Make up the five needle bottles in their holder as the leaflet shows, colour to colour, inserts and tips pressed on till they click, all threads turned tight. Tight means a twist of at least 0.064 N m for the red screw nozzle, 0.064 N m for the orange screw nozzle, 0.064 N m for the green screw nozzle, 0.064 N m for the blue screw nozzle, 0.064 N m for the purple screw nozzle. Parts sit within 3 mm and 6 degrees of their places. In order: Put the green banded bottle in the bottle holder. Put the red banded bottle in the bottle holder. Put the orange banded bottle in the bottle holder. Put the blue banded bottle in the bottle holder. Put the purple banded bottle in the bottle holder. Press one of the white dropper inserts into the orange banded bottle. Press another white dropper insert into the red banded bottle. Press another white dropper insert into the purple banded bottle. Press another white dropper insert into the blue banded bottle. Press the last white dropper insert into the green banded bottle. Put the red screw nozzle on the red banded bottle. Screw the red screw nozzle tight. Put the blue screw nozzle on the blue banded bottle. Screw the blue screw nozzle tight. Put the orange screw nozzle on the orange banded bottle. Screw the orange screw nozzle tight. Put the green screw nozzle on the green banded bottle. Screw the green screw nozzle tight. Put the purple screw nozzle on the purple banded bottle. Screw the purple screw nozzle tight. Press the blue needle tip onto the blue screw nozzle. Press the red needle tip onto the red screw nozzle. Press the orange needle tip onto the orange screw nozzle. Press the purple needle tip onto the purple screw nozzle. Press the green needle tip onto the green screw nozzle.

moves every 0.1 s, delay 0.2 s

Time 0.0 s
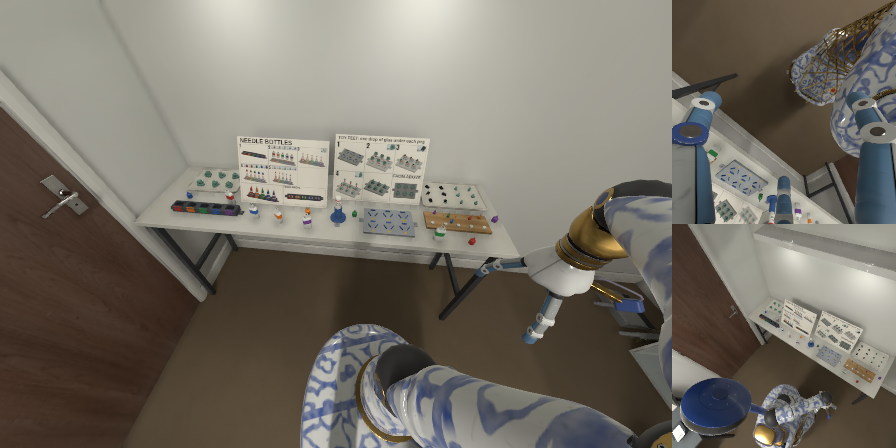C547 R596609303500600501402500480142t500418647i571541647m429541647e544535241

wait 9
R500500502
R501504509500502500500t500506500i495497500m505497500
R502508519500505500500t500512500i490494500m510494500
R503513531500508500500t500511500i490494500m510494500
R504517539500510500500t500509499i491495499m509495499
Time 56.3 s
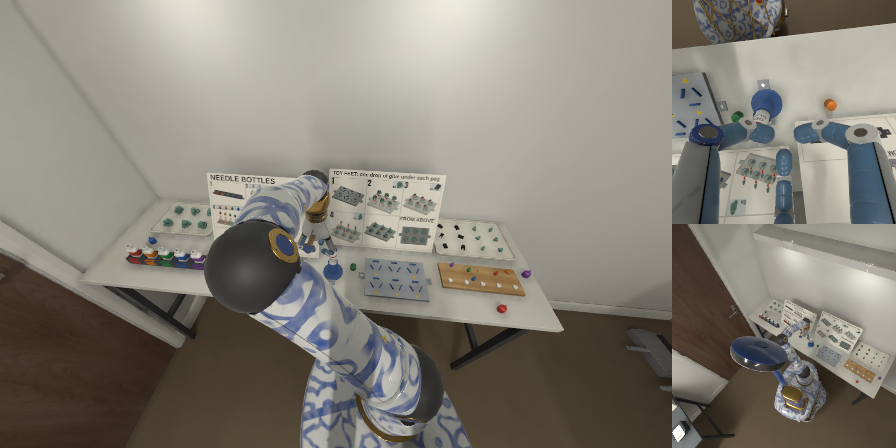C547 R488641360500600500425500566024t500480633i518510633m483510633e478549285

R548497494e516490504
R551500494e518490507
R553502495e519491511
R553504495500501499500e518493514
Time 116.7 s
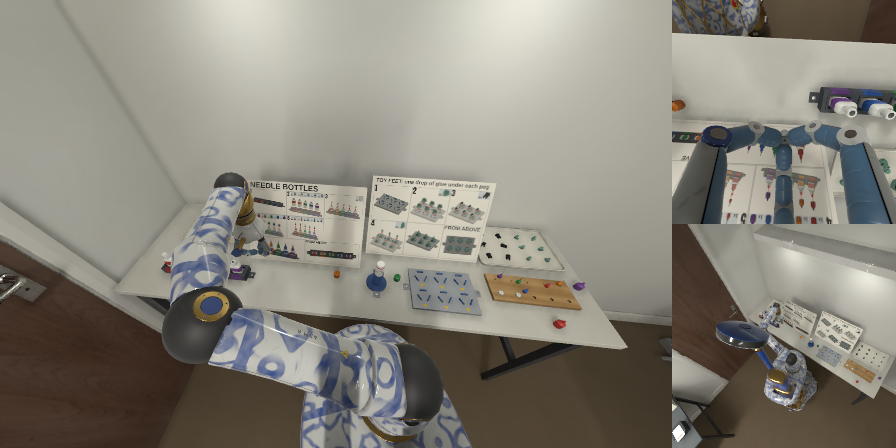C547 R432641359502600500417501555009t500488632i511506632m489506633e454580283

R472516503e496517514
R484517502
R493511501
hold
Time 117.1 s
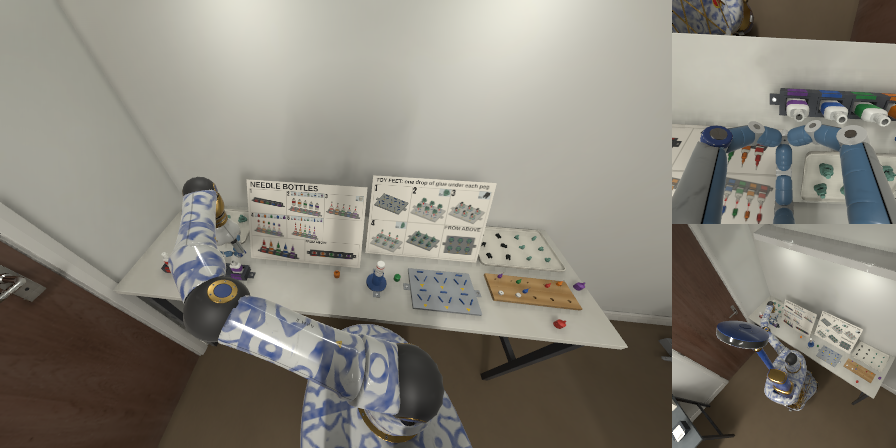C547 R416646361501600500417501555009t500488632i511506632m489506633e453586289

R500500500
hold
R499501500
R496503499
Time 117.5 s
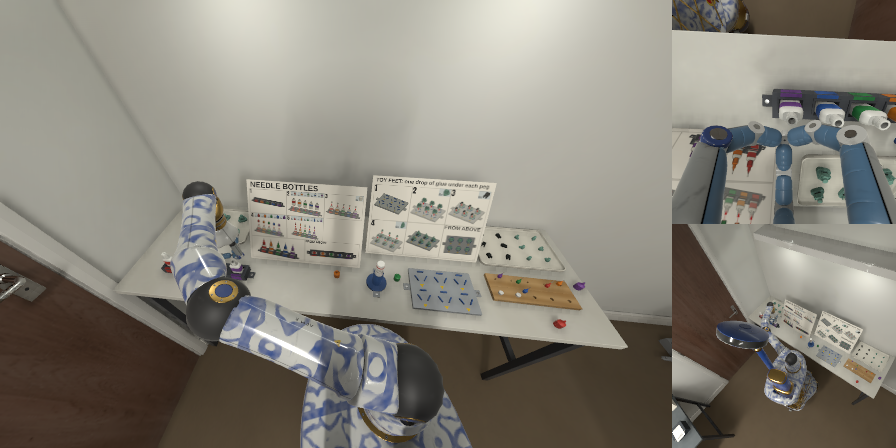C547 R414649361500600500417500555009t500488632i511506632m489506633e452588290

R494506498
R495509498
R497510498
R499510499
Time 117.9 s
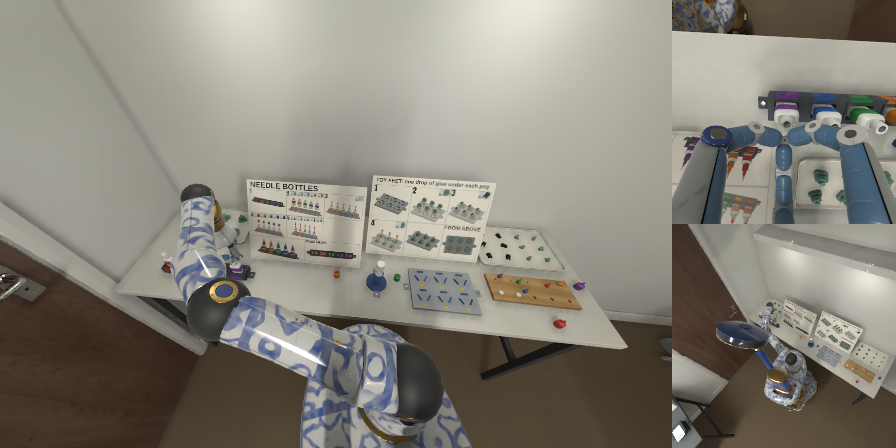C547 R412651361500600500417500555009t500488632i511506632m489506633e452589290

R500508500
R500504500
hold
R500500500
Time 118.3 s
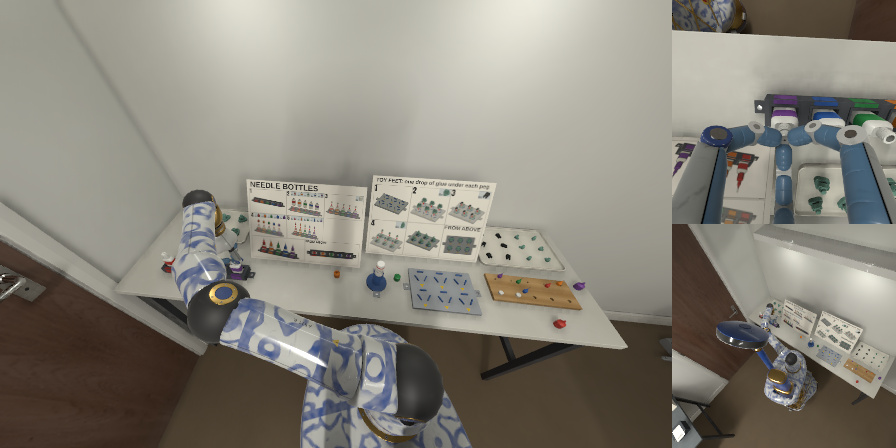C547 R412655360500600500417500555009t500488632i511506632m489506633e451590290

hold
Rt500507496i489493491m512495491
R500502500t500513490i481489482m519490482
R500504500t500518485i476486474m525487474
R500506500
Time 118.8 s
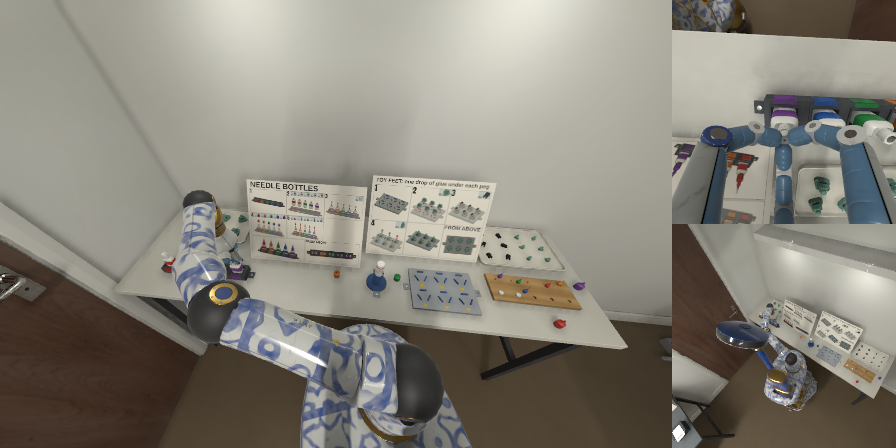C547 R412655360500600500417500555009t500488632i512506632m490506633e451591290

R500508500i475486474
R500509500499501500500
R500510500
Rt500519485i475486476m524486475
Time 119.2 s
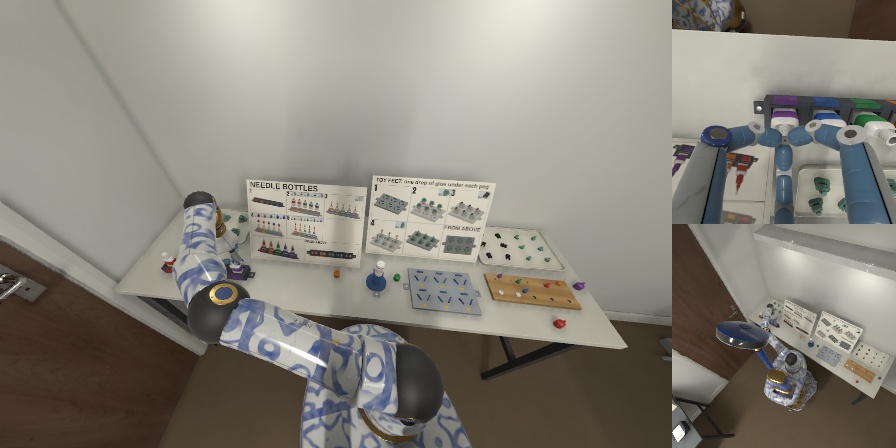C547 R411656361500600500417499556009t500489632i512506632m490506632e451591290

hold
hold
R500504500
R500498500
R500494500
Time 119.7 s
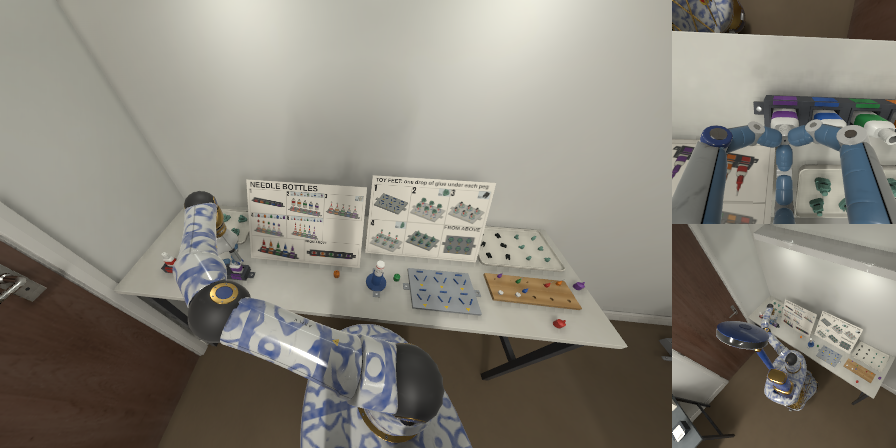C547 R411655361499600500417499556009t500489632i512507632m490506632e451591290

R500492500t500518485i477487477m523486477
R500494500t500514488i481489482m519489482
Rt500513489i481489483m518489483
hold
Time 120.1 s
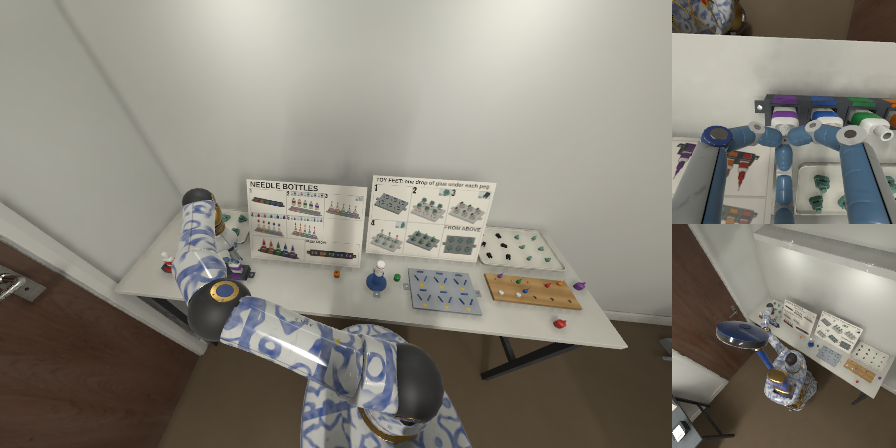C547 R412653360500600500417500556008t500489632i512506632m490506632e452590290

hold
R501503500
R501506500
R500505500
R500504500t500511492i485492488m514492488e498505499
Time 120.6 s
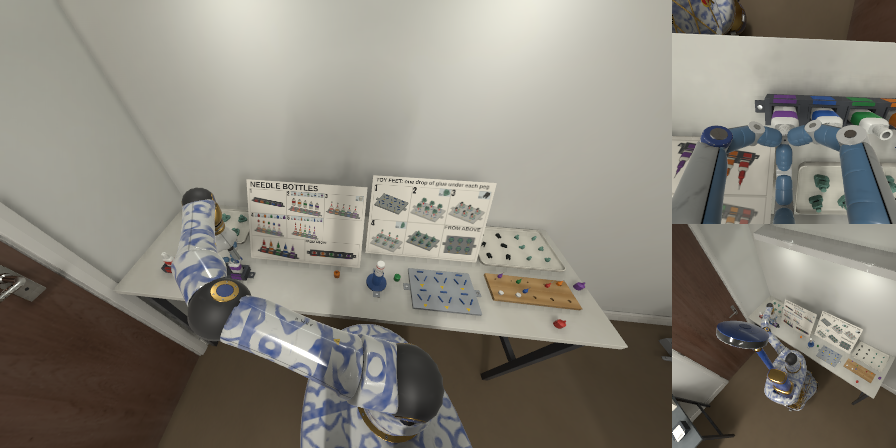C547 R412654360500600500417500556008t500489632i512506632m490506632e452590290

Rt500504498i495497497m505497497
Rt500499500i501500500m499500500
Rt500498500i501501500m499501500
Rt500497500i502501500m498501500
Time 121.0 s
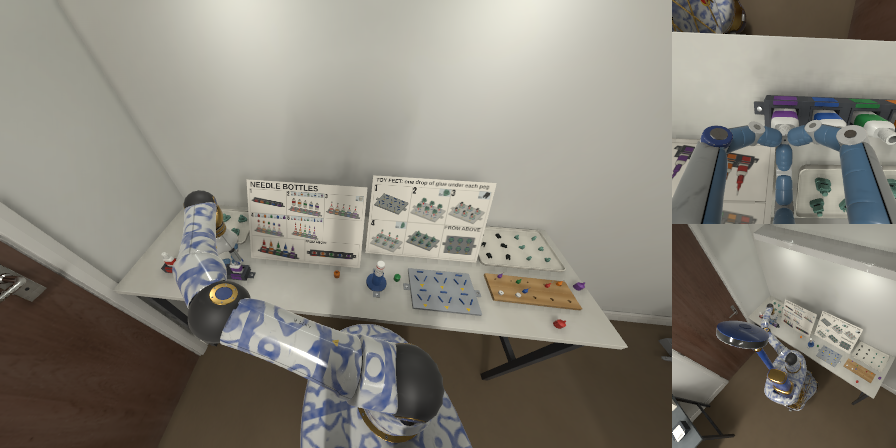C547 R412655360500600500417500556008t500489633i512506633m490506633e451591290

Rt500497500i503502500m497502500
Rt500494500i505503500m495503500
Rt500494500m495503500
hold
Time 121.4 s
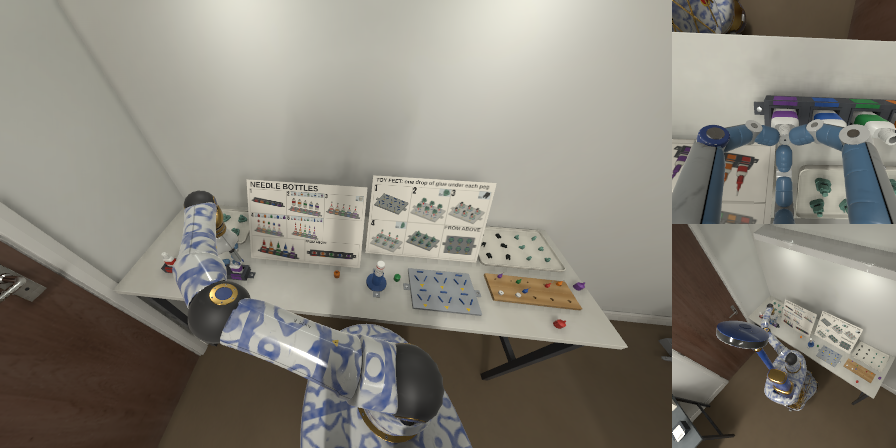C547 R412655360500600500417500556014t500485633i514508632m487507632e451591290

hold
hold
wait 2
R505493499
R512486498
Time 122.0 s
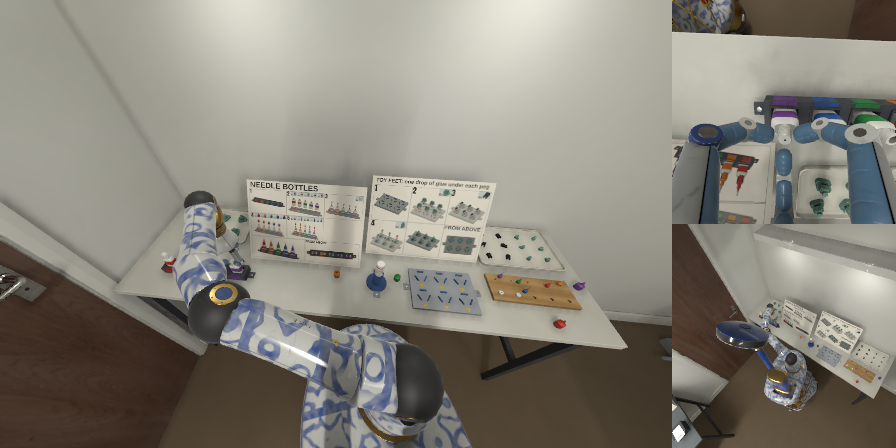C547 R412655360500600500417500556024t500480633i517510632m483510633e451591290

R526485496
R539488494e502482478
R548490491e503481475
R552492490501500499500e505480476
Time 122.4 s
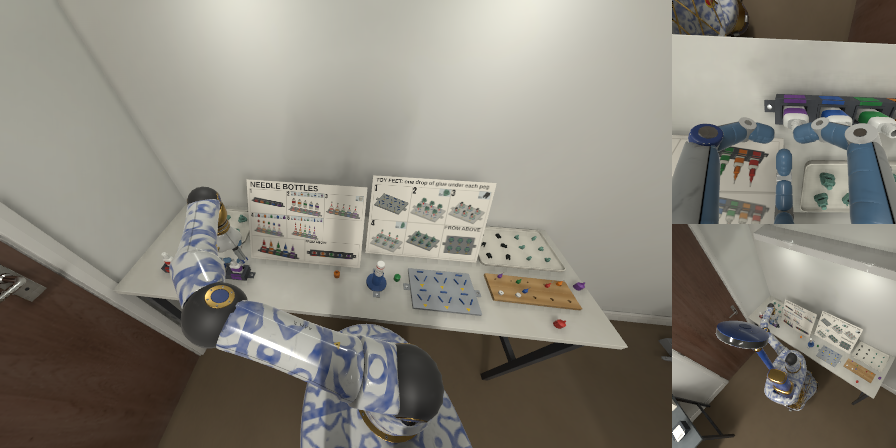C547 R418651359499600500417500556024t500480633i517510632m483510633e452586286

R553493491e506481480
R553494491e507482485
R554494491e508483488
R554494490e509484491
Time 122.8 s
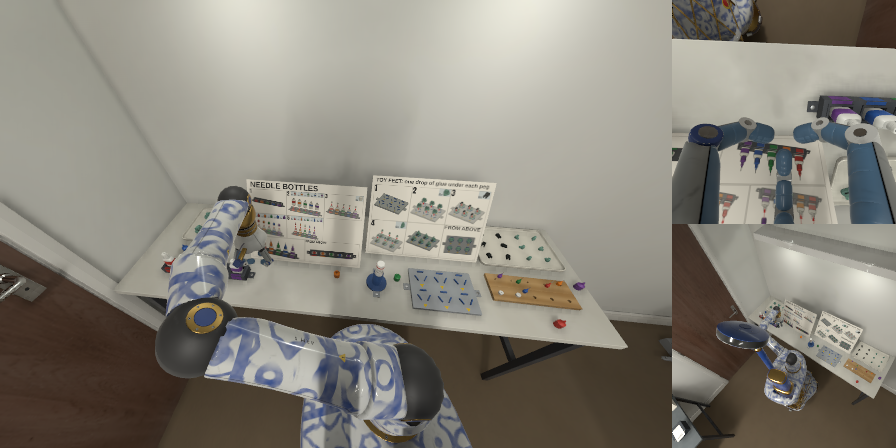C547 R440648355498600500417498556024t500480633i517510632m483510633e454577276

R553493490e510484493
R553493491e510484496
R554494491500500498500e510484499
R553494491e511485501
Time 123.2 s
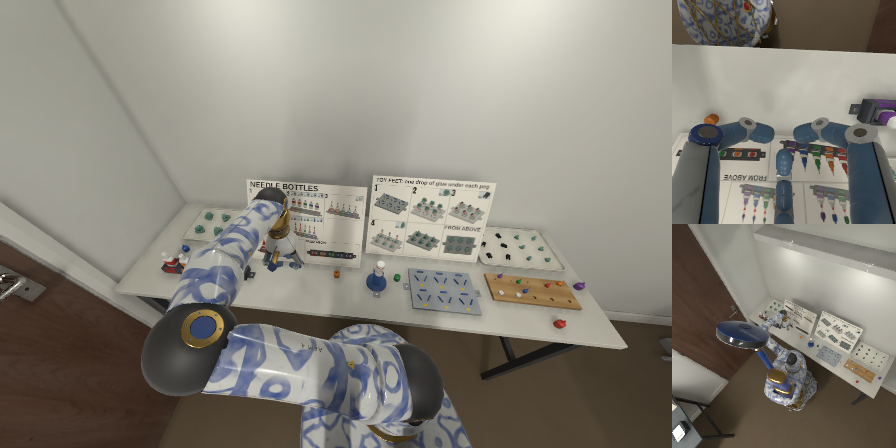C547 R464646350498600500417499556024t500480633i517510632m483510633e458569271

R554493491e511485503
R554493491e511486506
R554494491e512486509
R554495492e514486512
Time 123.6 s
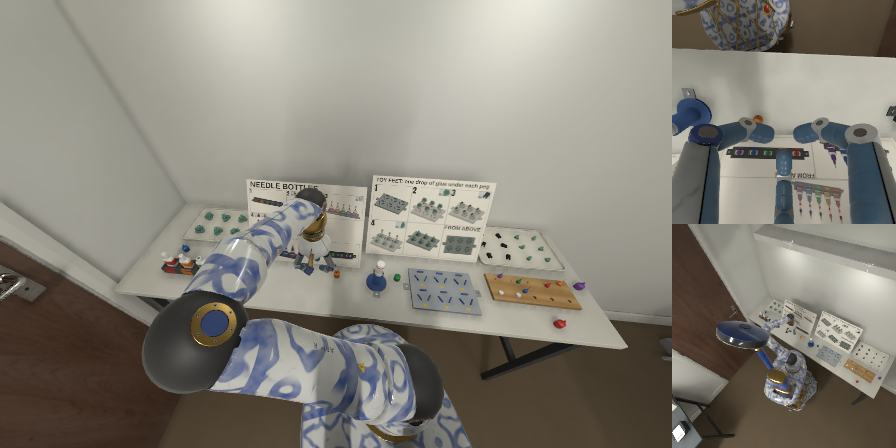C547 R488644346499600500417499556024t500480633i517510632m483510633e464561271

R554495492e515486515
R555496492e516486517
R555497492e519486521
R555499493e522486524
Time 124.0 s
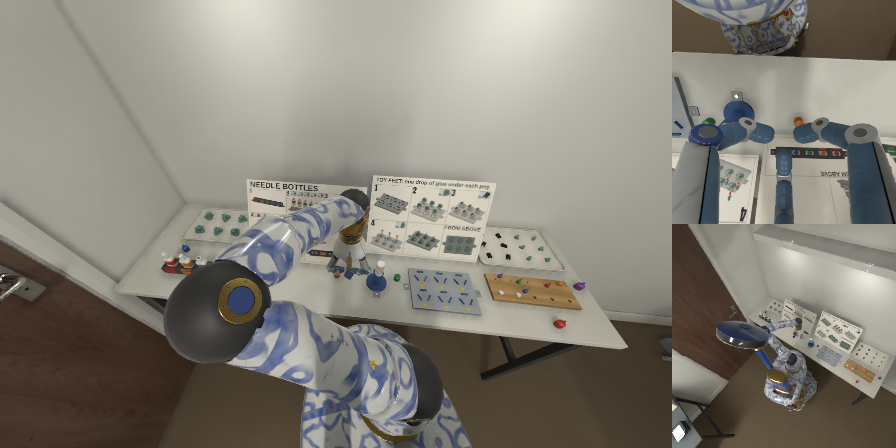C547 R511642341499600500417499556024t500480633i517510632m483510633e471554277

R555501494e525486526
R555502495e529486528
R555503495e534487528
R555505496e538489529
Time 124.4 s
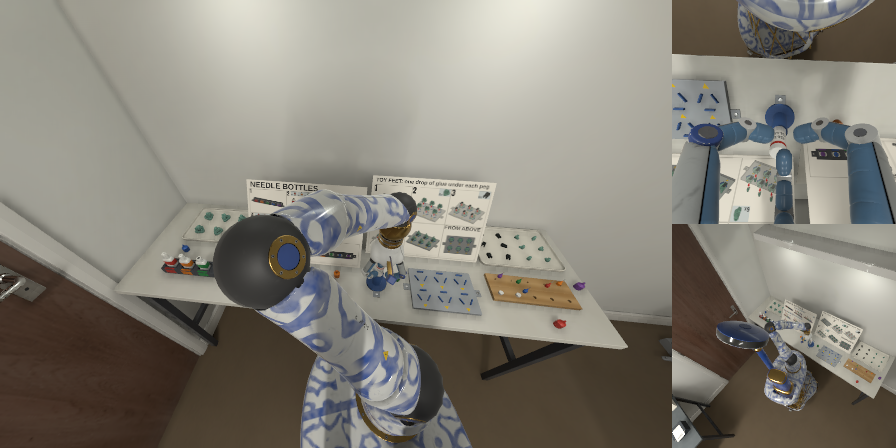C547 R535642338498600500417499556024t500480633i517510632m483510633e482547287

R555507497e540492529
R555508498e542496530
R555509499500500499500e541501531
R555511500e541506533
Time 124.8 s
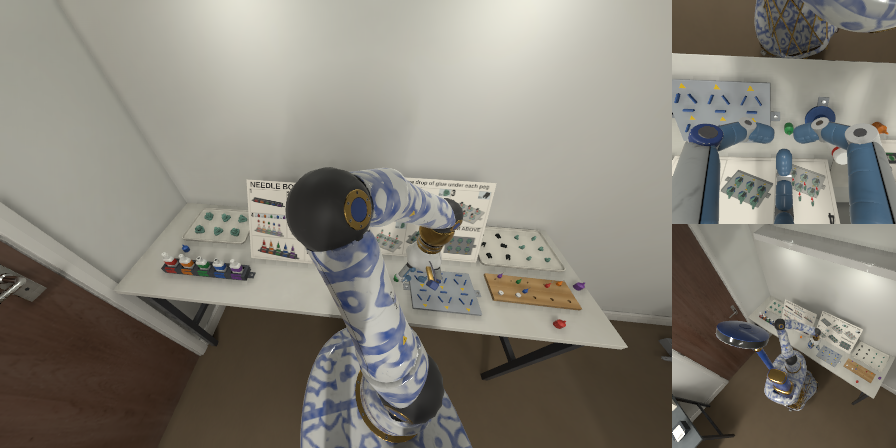C547 R559645336499600500417499556024t500480633i517510632m483510633e500541300

R554512501e540511533
R554512501500500499500e540514532
R555512500e542517529
R555512500e543519525
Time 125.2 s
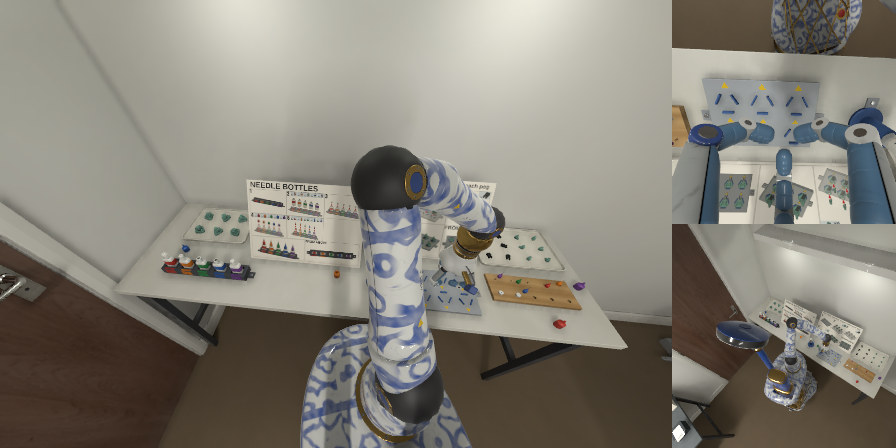C547 R583649335499600499417499556024t500480633i517510632m483510633e518544314

R554512501e543521522
R554513501501500500500e544523518
R555513500e545525514
R554513500e544526510
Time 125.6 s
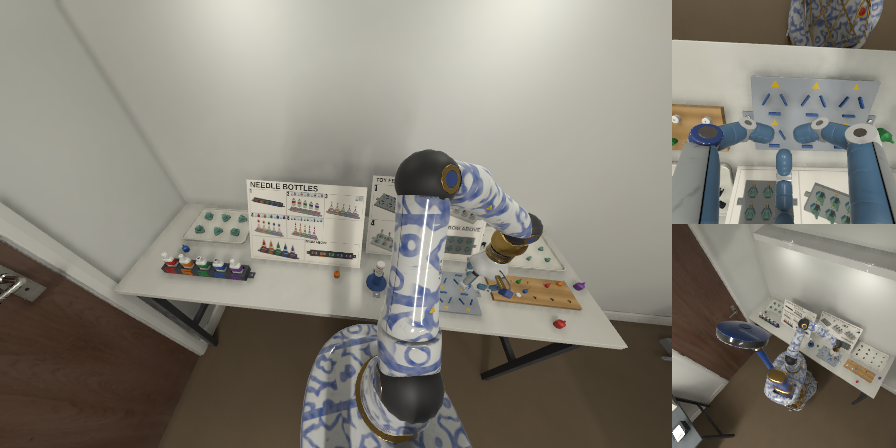C547 R606654335499600499417500556024t500480633i517510632m483510633e537552326

R553513501e544526506
R553513501e544528503
R549513500502501499500e540527500
R541513500e535525497
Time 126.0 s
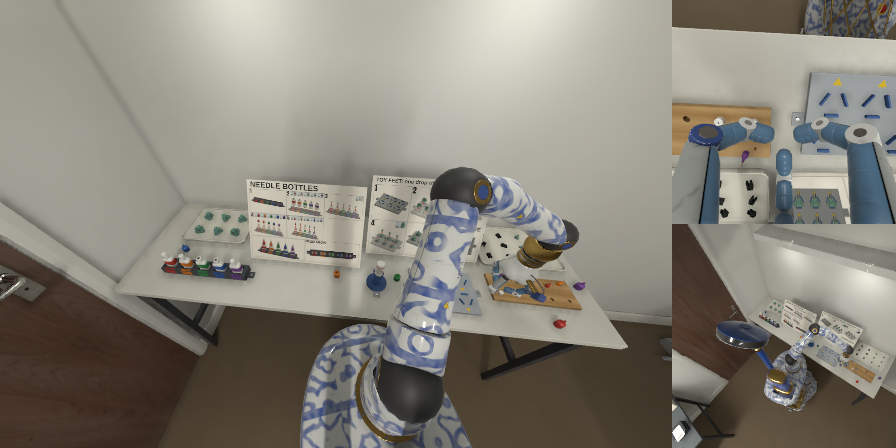C547 R630659335499600498417500555024t500480633i517510632m483510633e558564331

R530513500
R520512500
R510507500
hold
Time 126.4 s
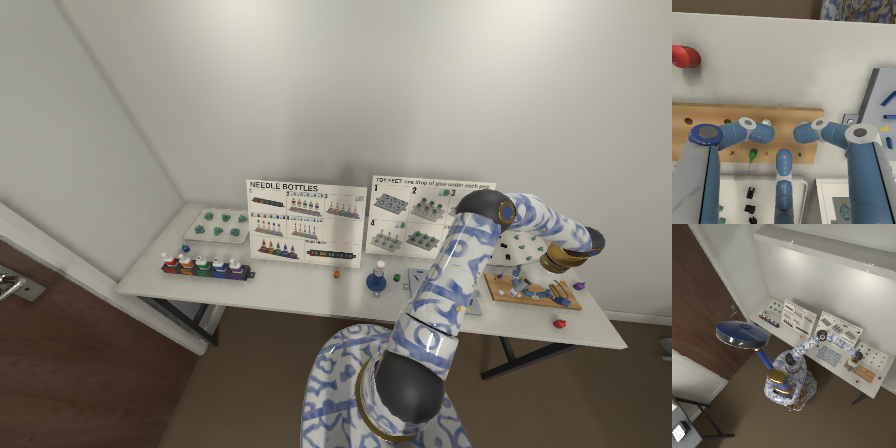C547 R648665335499600499417500556024t500480633i517510632m483510633e573576330

hold
hold
R505507502
R508514504
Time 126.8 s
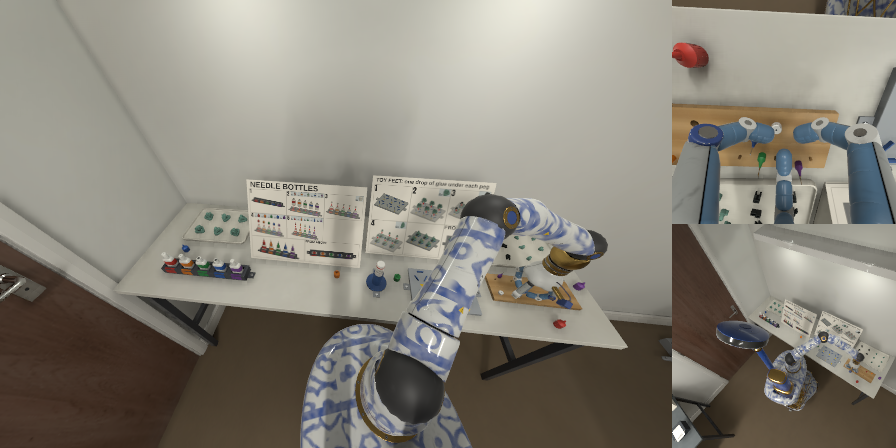C547 R651667335500600500417500556024t500480633i517510632m483510633e575577330

R506516503
R502513501
R501507500
hold
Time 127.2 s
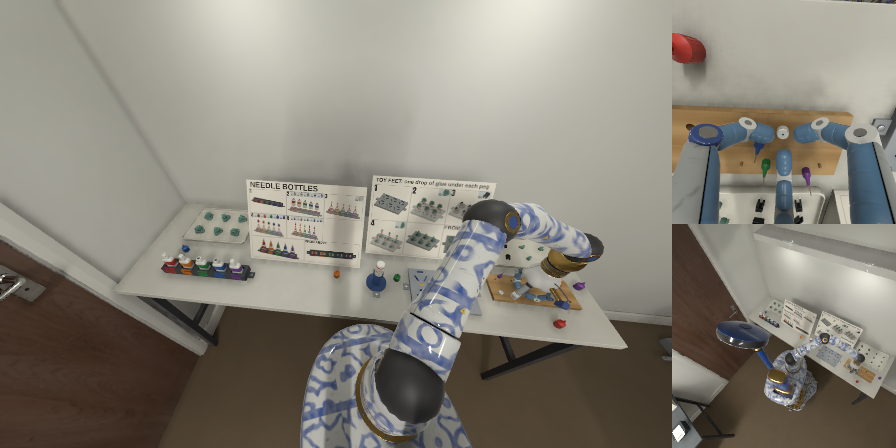C547 R653672336499600499417500556024t500480633i517510632m483510633e578581330

hold
Rt500503500i498499500m502498500
Rt500506500i496498500m504497500
Ri496498500
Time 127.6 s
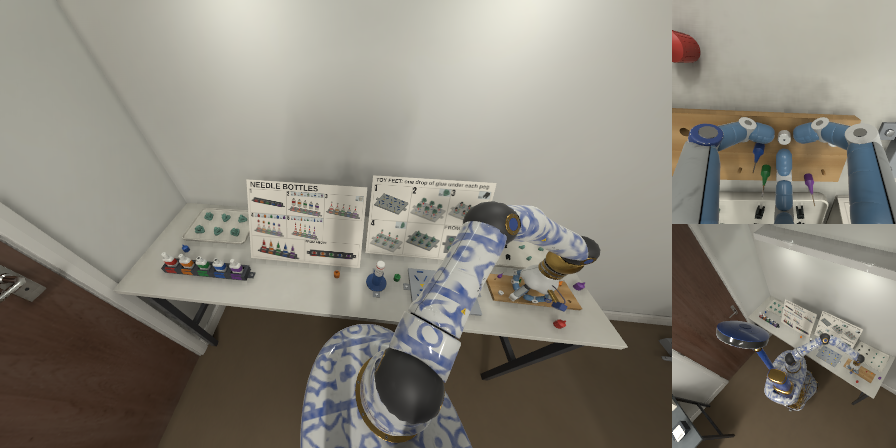C547 R653673337500600500417500556023t500480633i517510632m483510633e578582330

Rt500504500i496498500m505498500
Rt500504500i496498500m505498500
Rt500504500i496498500m505498500
Rt500504500i496497500m504497500
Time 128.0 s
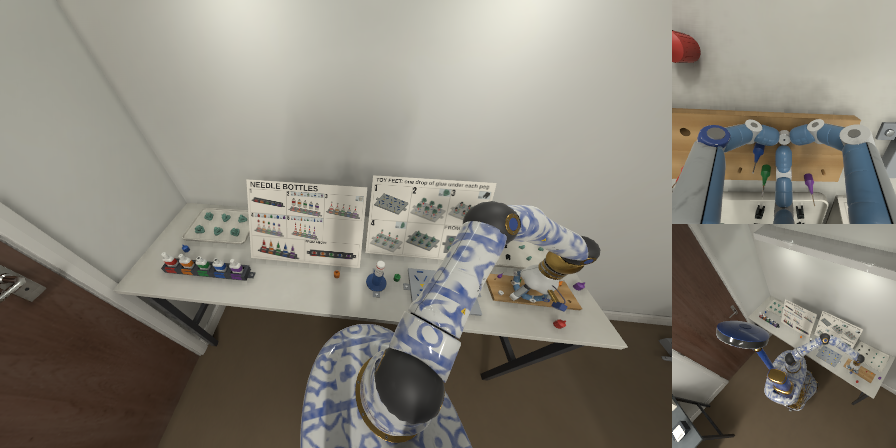C547 R653673337500600500417500556013t500486633i513508633m488507633e578582330

Rt500500499i498499498m502499498
Rt500503497i495497496m505497496
hold
hold
Ri495497496m505497496
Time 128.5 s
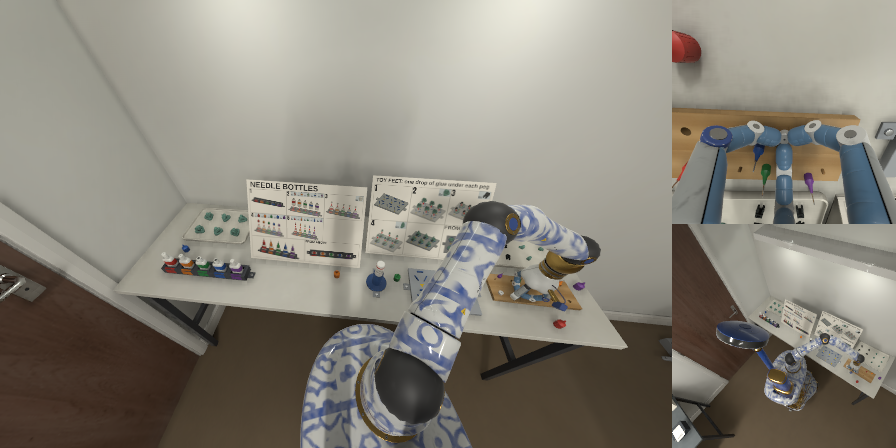C547 R653673337500600500417500556009t500488632i511506633m490506633e578582330

Rt500504497i494497496m506496496
Rt500505497i493496495m507496495
hold
Rt500506496i492495494m508495494
R500498500
R500494500
R500492499
R500491497
R499489491
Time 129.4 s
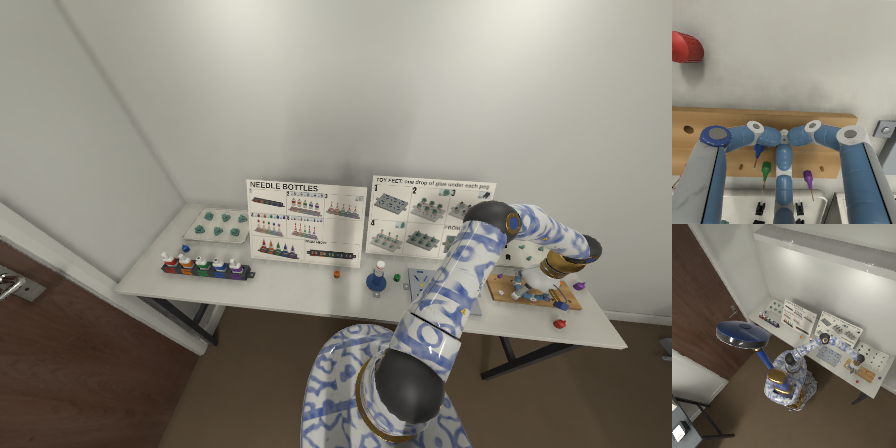C547 R653672336500600500417500556009t500488632i511506632m490506633e578581330

R498488486e497491497
R498491485e497493498
R499494487
hold
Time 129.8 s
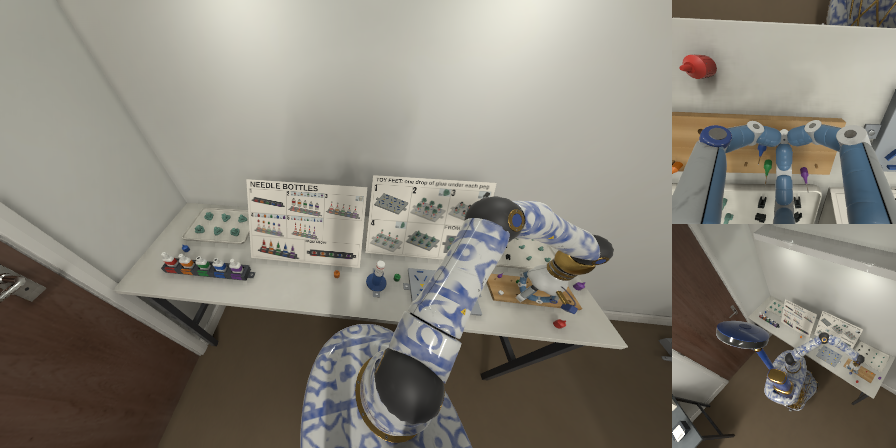C547 R652667332500600500417500556009t500488632i511506632m490506633e577578329

R500499498
hold
hold
B501503500
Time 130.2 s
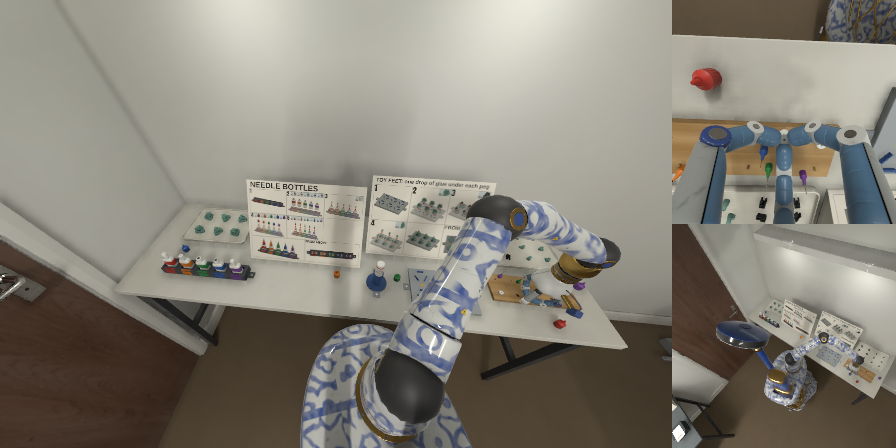C547 R652666329500600500417500556009t500488632i511506632m490506633e577576328

B505515500
B509530500
B513541500
B515547500
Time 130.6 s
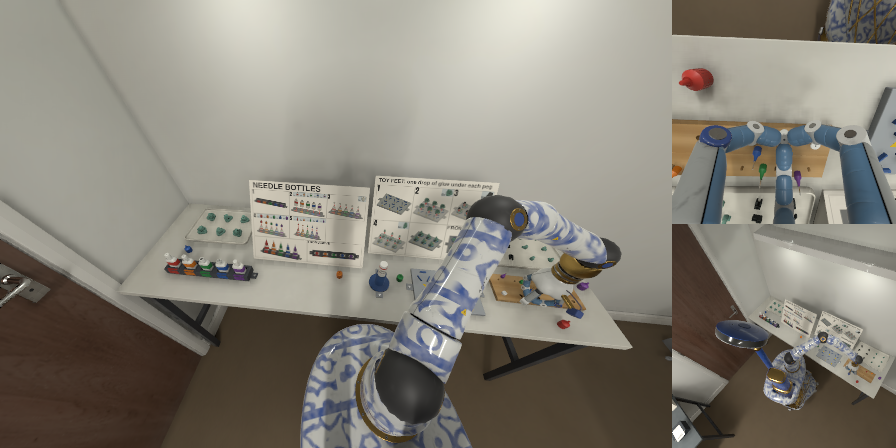C547 R652666329500600500417500556009t500488632i511506632m490506633e577576328

B515547499
B513540499
B509529500
B504515500
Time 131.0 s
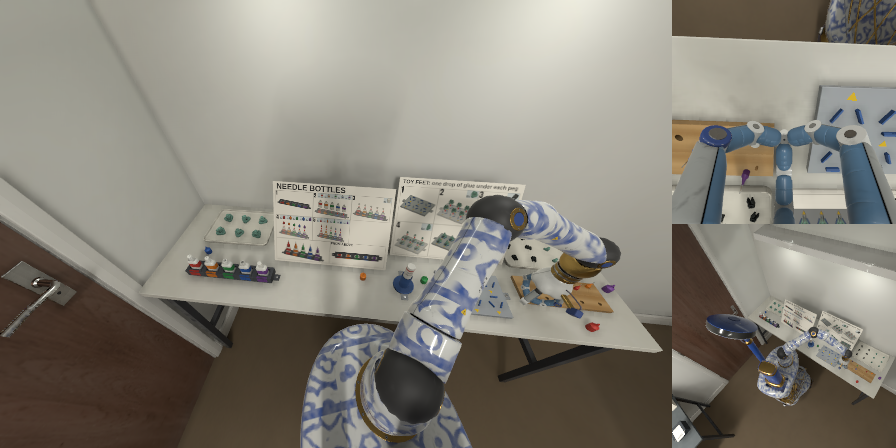C547 R652666329500600500417500556009t500488632i511506632m490506633e580576328

hold
hold
hold
hold
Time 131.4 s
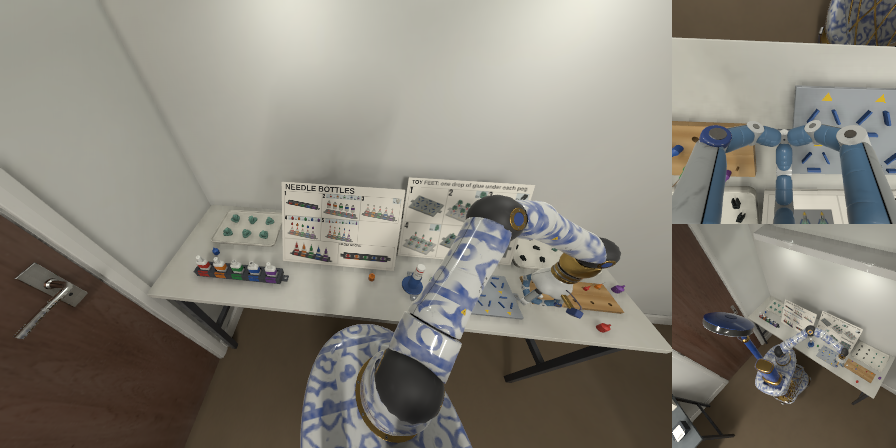C547 R652666329500600500417500556009t500488632i511506632m490506633e577576328

hold
R491497501
R480493502
R469488503
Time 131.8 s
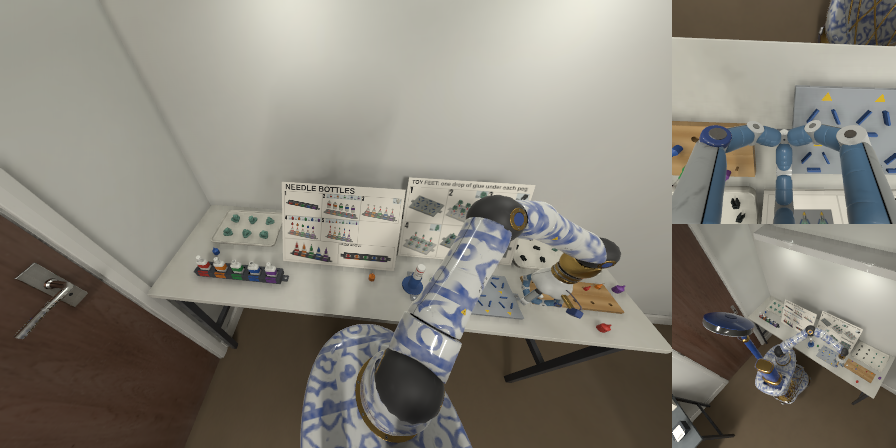C547 R652666329500600500417500556009t500488632i511506632m490506633e577576328

R461486503
R455484504499500500500e460474503
R451482505e456475501
R450482505e455474496
